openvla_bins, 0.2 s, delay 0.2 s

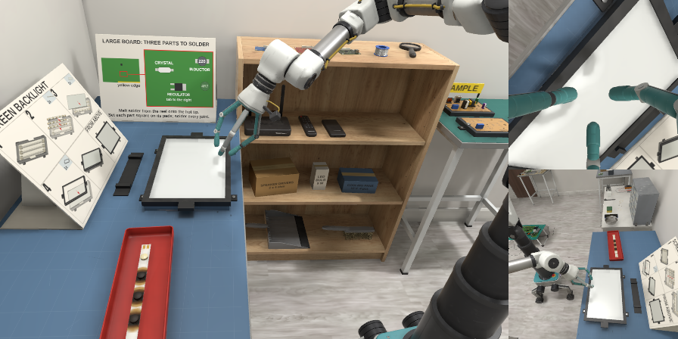R -88 -58 1000, -52 77 37, -80 -30 -52, 40, tips 0 -26 199, 23 13 199, -23 13 199. Base. Camera 618, 5 -82 -56

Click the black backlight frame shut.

112 128 121 141 130 103 58 128 128 128 128 128 128 128 128 128 128 128 128
